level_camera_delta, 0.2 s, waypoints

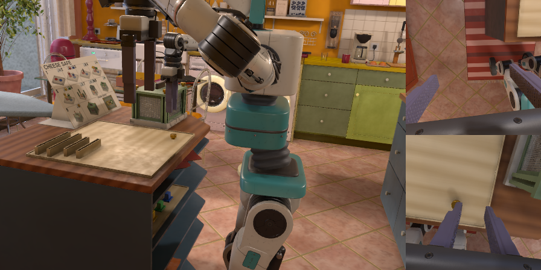R -105 375 1434, 0 100 0, 27 0 96, 41. L -134 185 847, 0 100 0, 16 0 99, 128. Base. Camera 1356, 2 32 95, 100 -5 0

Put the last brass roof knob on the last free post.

R503509491500482500500 L500500500 B500500500
